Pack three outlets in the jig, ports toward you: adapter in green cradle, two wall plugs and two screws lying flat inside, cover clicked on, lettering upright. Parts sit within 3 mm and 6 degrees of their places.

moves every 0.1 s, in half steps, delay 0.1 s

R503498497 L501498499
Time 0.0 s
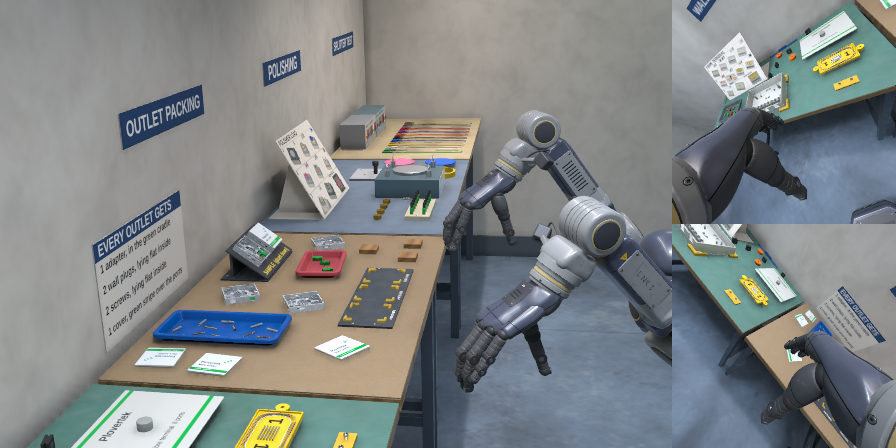C516 R564619637500600500401500485096t515488623i521606624m504606625r487607622l472604602e635627655 L553630522500600500599500515096t515512623i521394624m504394625r487393622l472396602e627632549

R503496497 L503496497
R501488499e500490500 L503490497e500490500
R503478500e500480500 L504480498e500482500
R504468498e500472500 L503468500e500472500
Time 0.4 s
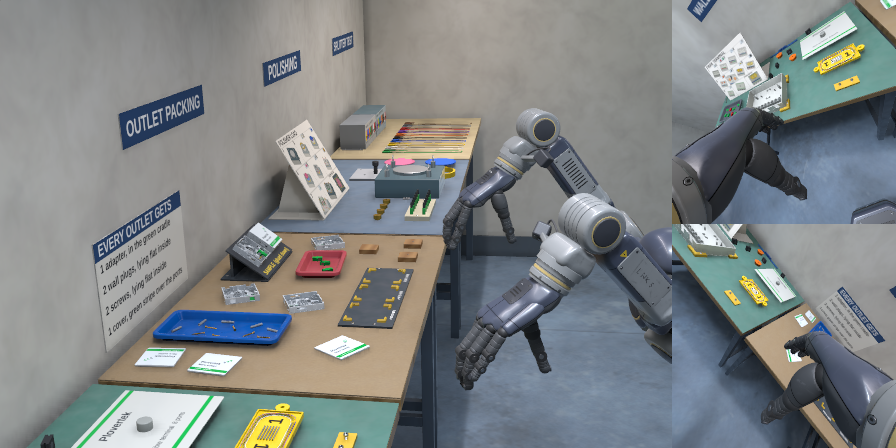C516 R564617637500600500401500485096t515488623i521606624m504606625r487607622l472604602e635626655 L553628522500600500599500516096t515512623i521394624m504394625r487393622l472396602e627631549

R503460497e499464501 L501460499e500462500
R503452497e497456500 L503452497e500454500
R503448497e497452500 L503448497e499452499
R501450499e500454500 L501452499e500454500
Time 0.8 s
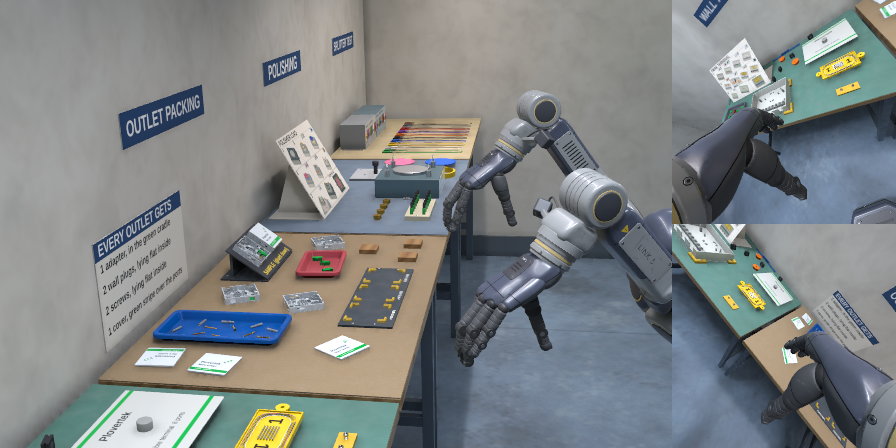C516 R564606637500600500401500485096t515488623i521606624m504606625r487607622l472604602e635615655 L553617522500600500599500516096t515512623i521394624m504394625r487393622l472396602e627620549

R501454499e500456500 L501454499e500456500
R503456500e500460500 L503456500e500458500
R504460498e500464500 L504460498e500462500
R503462497e500466500 L503464497e500466500
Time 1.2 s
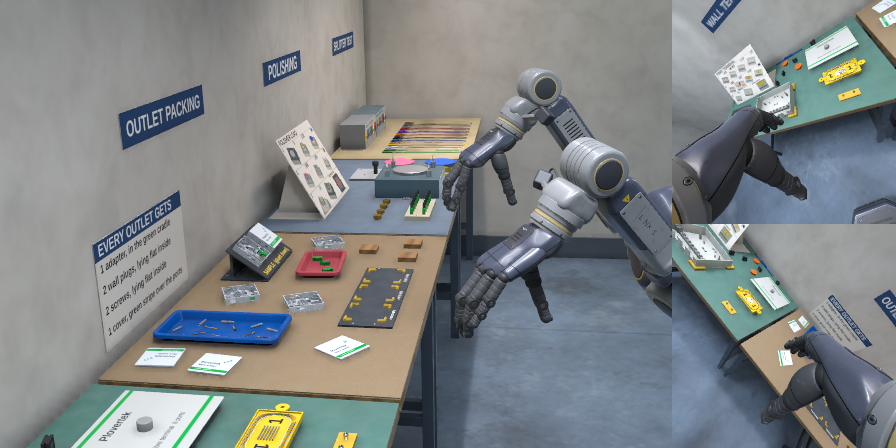C516 R564597637500600500401500485096t515488623i521606624m504606625r487607622l472604602e635606655 L553608522501600500599500516096t515512623i521394624m504394625r487393622l472396602e627610549

R503464497e500468500 L503466497e500468500
R503468497e500472500 L503468497e500470497
R501464499e500466500 L503462500e501464499
R503456500e500460500 L501458499e501458499
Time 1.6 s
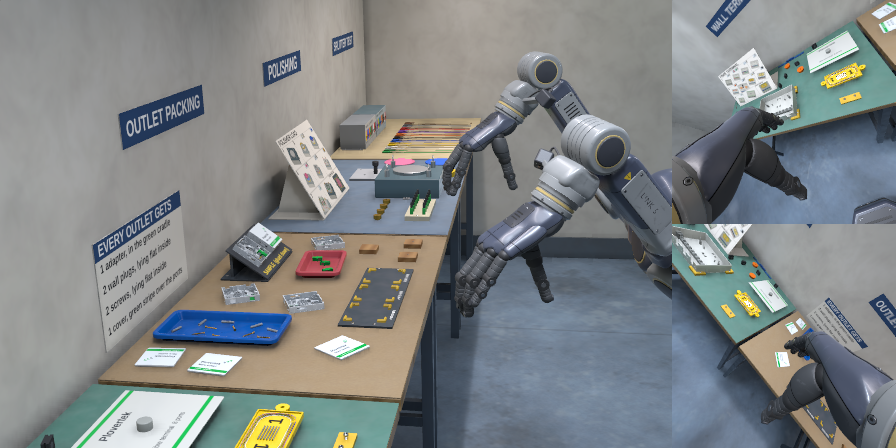C516 R564589637500600500401500485096t515488623i521606624m504606625r487607622l472604602e635598655 L553600522500600500599500516096t515512623i521394624m504394625r487393622l472396602e627602549

R504456498e500458500 L503458497e501458501
R503460497e500462500 L503460497e500462500
R503460497e500462500 L504460498e500462500
R503460497e500464500 L503462500e500464500
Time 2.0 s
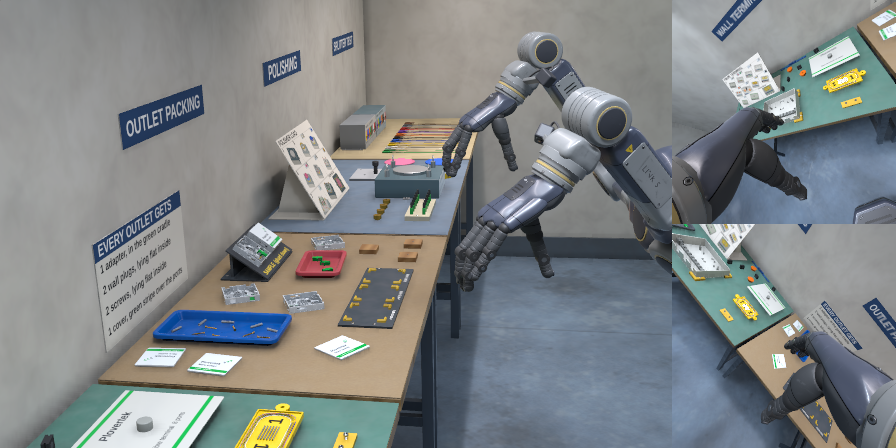C516 R564581637500600500401500485096t515488623i521606624m504606625r487607622l472604602e635591655 L553592522500600500599500515096t515512623i521394624m504394625r487393622l472396602e627596549

R504466498e500470500 L501468499e500470500
R503468500e500472500 L503470497e503470500
R501462499e500464500 L503462497e500462500
R503462497e500466500 L504462498e500466500
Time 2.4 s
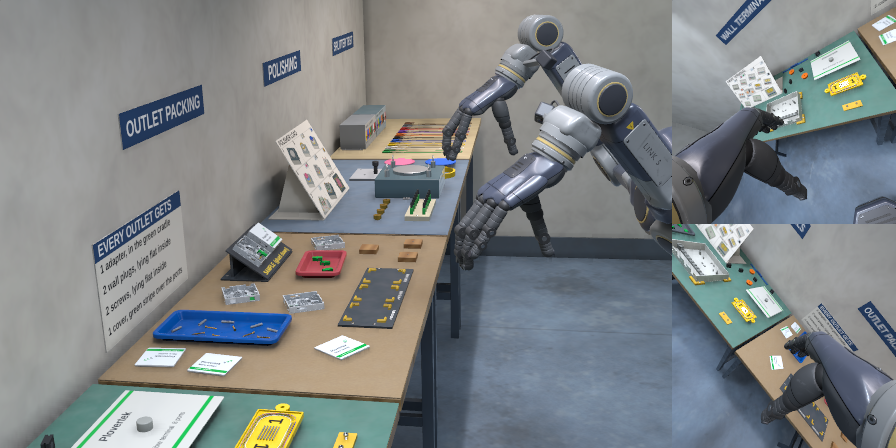C516 R564574637500600500401500485096t515488623i521606624m504606625r487607622l472604602e635584655 L553585522500600500599500516096t515512623i521394624m504394625r487393622l472396602e627588549

R503466497e500470500 L504466498e500470500
R503472497e500474500 L503472497e503472500
R503468497e500470500 L501468499e501468499
R504464498e503466500 L501466499e501466499
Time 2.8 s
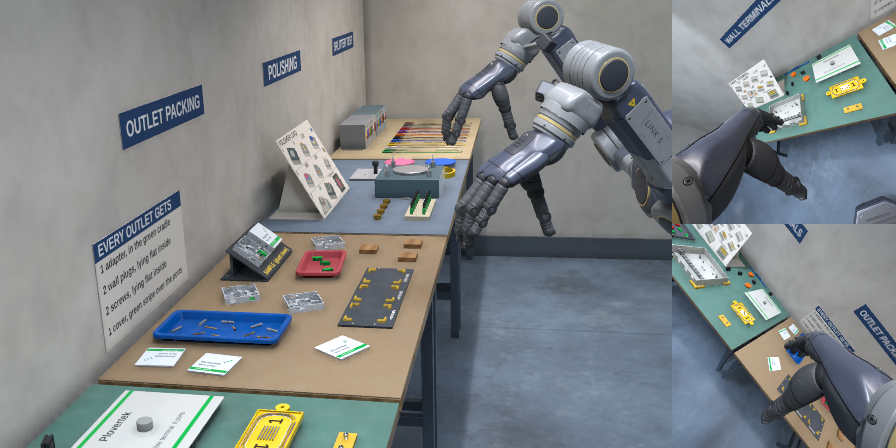C516 R564567637500600500401500485096t515488623i521606624m504606625r487607622l472604602e635576655 L553578522500600500599500516096t515512623i521394624m504394625r487393622l472396602e627581549

R504470498e504470501 L503470497e503470500
R504482498e503482500 L505482497e504482501
R503490497 L504492498
hold
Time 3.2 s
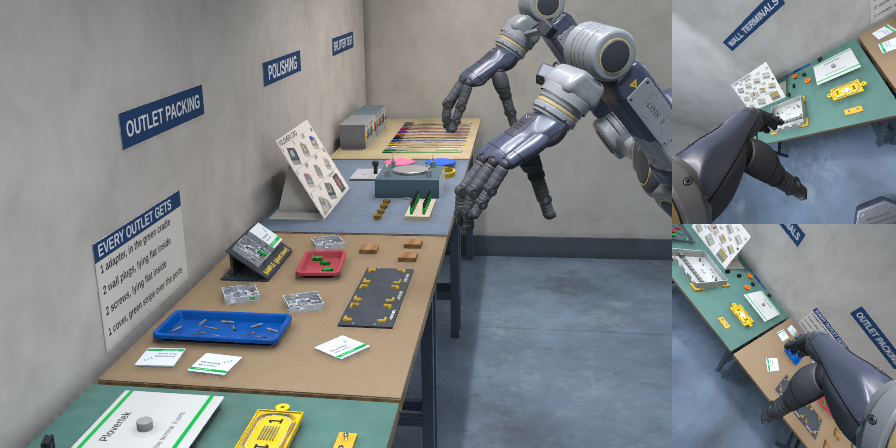C516 R564562637500600500401500485096t515488623i521606624m504606625r487607622l472604602e635570655 L553573522500600500599500516096t515512623i521394624m504394625r487393622l472396602e627574549

R501496499
hold
hold
hold
L503496497
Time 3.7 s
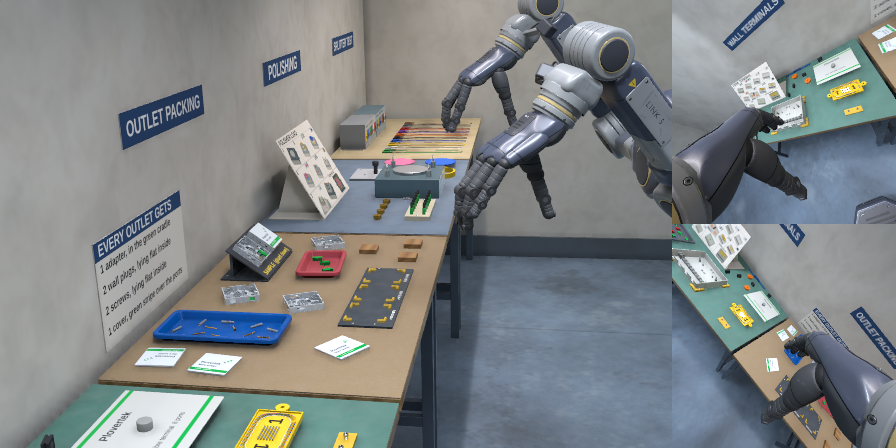C516 R564562637500600500401500485096t515488623i521606624m504606625r487607622l472604602e635570655 L553573522500600500599500516096t515512623i521394624m504394625r487393622l472396602e627574549

L498494493499500504500
L489488488499498510500e490508496
L483482483499498513500e481516494
L479478479498498517500e474518490
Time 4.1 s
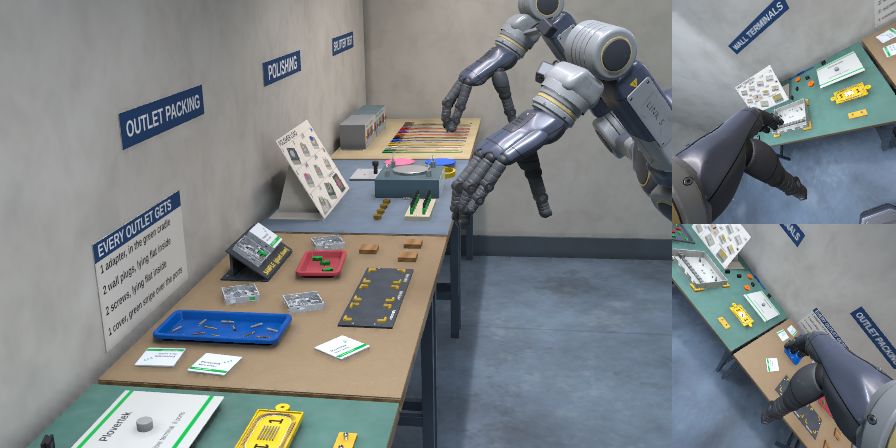C516 R564562637500600500401500485096t515488623i521606624m504606625r487607622l472604602e635570655 L550570520494600499598506516096t515512623i521394624m504394625r487393622l472396602e625576548

L474472475497498521500e471518488
L470462471496498526500e464522484
L467456468493498529500e459528480
L465452467489498533500e456534474
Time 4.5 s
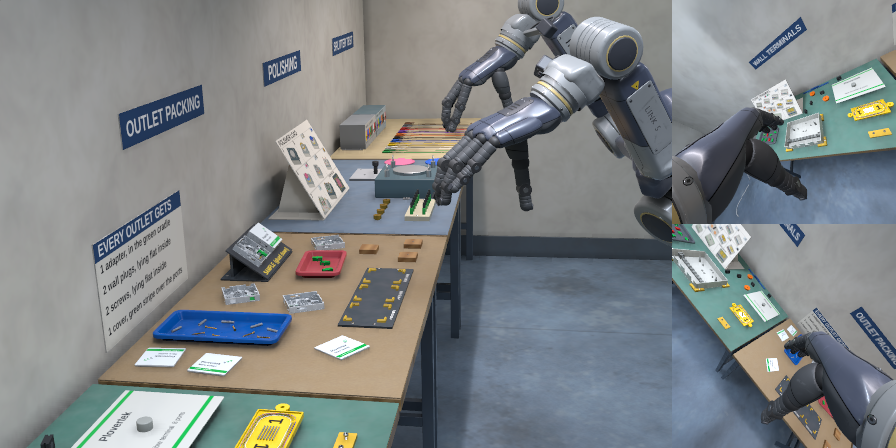C516 R564562637500600500401500485096t515488623i521606624m504606625r487607622l472604602e635570655 L544564515479598496596522517096t515512623i521394624m504394625r487393622l472396602e619579546

L465444467488500538500e447538466
L468438469486502541500e447542461
L471434472481504542500e448542454
L478432480477506544500e448548447
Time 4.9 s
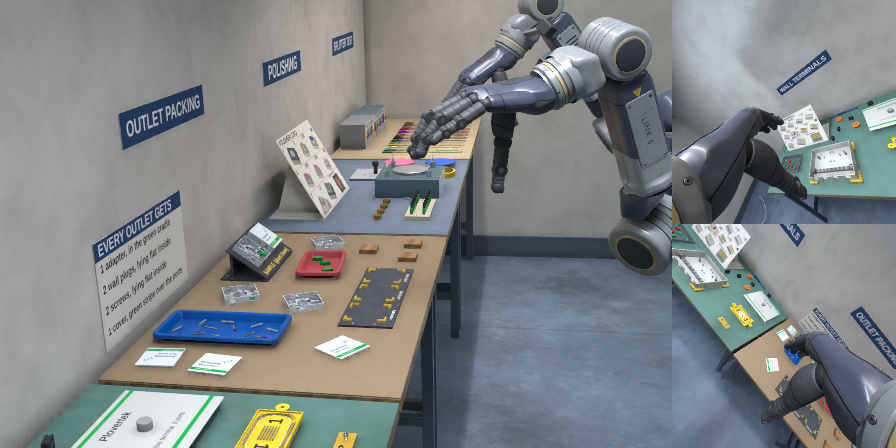C516 R564561637500600500401500485096t515488623i521606624m504606625r487607622l472604602e635570655 L535551508452587486586550513096t515512623i521394624m504394625r487393622l472396602e608587539

L481434491476508545500e448550438
L488436505472512544500e450550432
L493444517467516543500e456552426
L496458534466522542500e462554419
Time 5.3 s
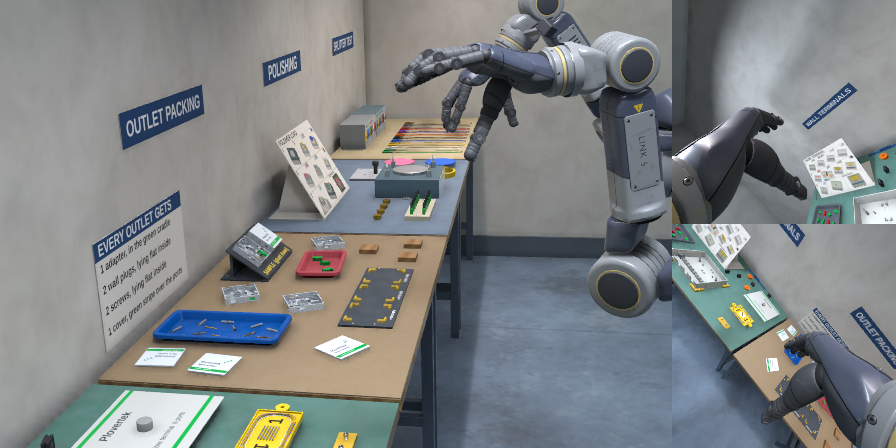C516 R564562637500600500401500485096t515488623i521606624m504606625r487607622l472604602e635570655 L529536508425562475565576494096t515512623i521394624m504394625r487393622l472396602e597597525

L502476549465526536500e469556411
L508498563464530532500e477554405
L513522576463536526500e487556400
L518550582464542519500e498554400
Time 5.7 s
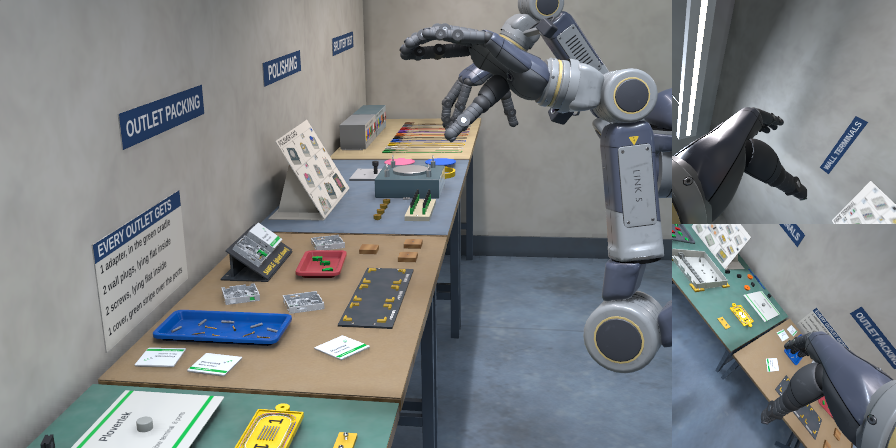C516 R564562637500600500401500485096t515488623i521606624m504606625r487607622l472604602e635570655 L529532523406530482535583456096t515512623i521394624m504394625r487393622l472396602e589612501

L525574583467546511500e508552400
L535598584472550502500e518550401
L547616579478552494500e529548403
L560628569485552487500e542548407
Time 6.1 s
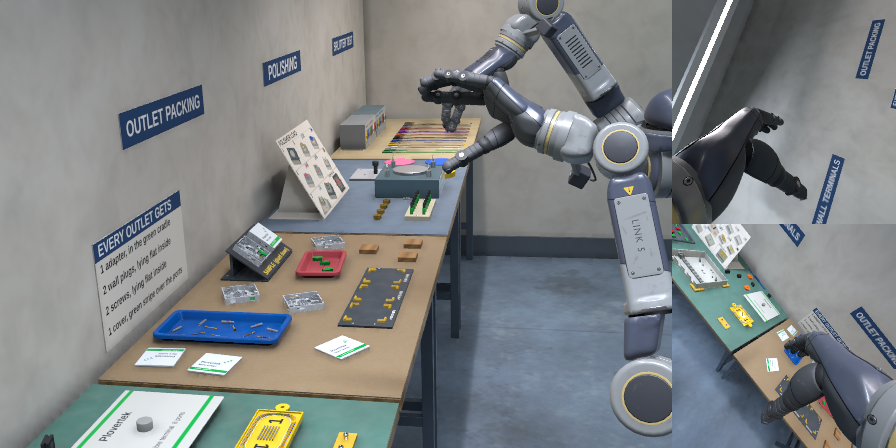C516 R564562637500600500401500485096t515488623i521606624m504606625r487607622l472604602e635570655 L535549541403525507514572432096t515512623i521394624m504394625r487393622l472396602e591620484

L567630551490550478500e551544412
L563624526497544470500e556538421
L545612494501530466500e559532430
L517598459501512463500e559526440
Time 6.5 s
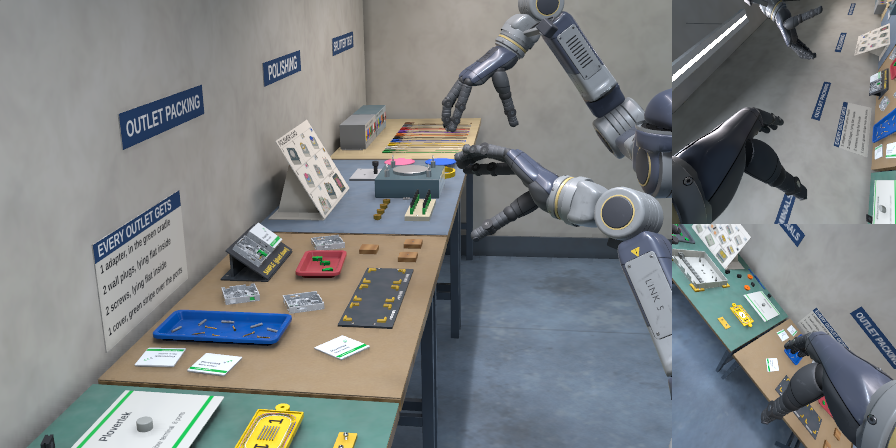C516 R564562637500600500401500485096t515488623i521606624m504606625r487607622l472604602e635570655 L548578551417542537501567426096t515512623i521394624m504394625r487393622l472396602e603631466

L487588424496496465500e556518448
L464582393489482467500e553514456
L450580363484470467500e549510460
L452578340484464467500e547510464
